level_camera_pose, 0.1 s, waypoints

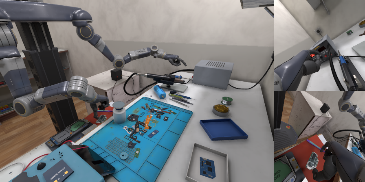R -210 414 570, 10 99 -3, 19 1 98, 41, tips 15 8 118, 15 85 119, 7 43 74, -10 40 66, -22 39 60. L 307 310 985, 45 87 -20, -79 50 36, 0, tips 33 -78 94, 29 -109 121, 6 -40 64, -10 -37 59, -22 -37 55. Base. Camera 1149, -2 45 89, 100 4 0
R448604392510599497519501598041t500500500i500500500m500500500r500500500l500500500 L577577496545587480421550536000t500500500i500500500m500500500r500500500l500500500 B500500500

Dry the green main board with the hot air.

R448605392510599497519501598041m500500499 L576576496545587479421550536000t500499501i500499500 B500500499
